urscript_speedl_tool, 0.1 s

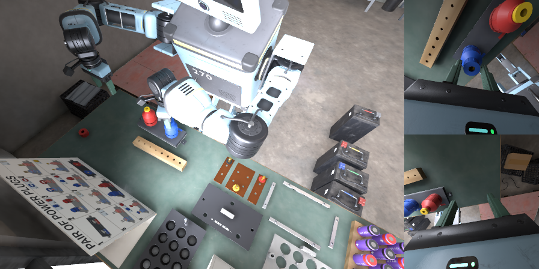R -381 580 588, 0 100 1, -86 0 51, 70. L -113 635 464, 0 100 2, 9 -2 100, 44. Base. Camera 754, 3 85 53, 100 -3 0

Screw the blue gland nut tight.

speedl(in_tool([0.000, 0.000, 0.000, 0.00, 0.00, 0.00]), a=5) # right
rq_move(93) # right
speedl(in_tool([-0.001, 0.000, 0.000, 0.00, 0.09, -2.08]), a=5) # left
rq_move(153) # left
set_base([0.000, 0.000, 0.00])
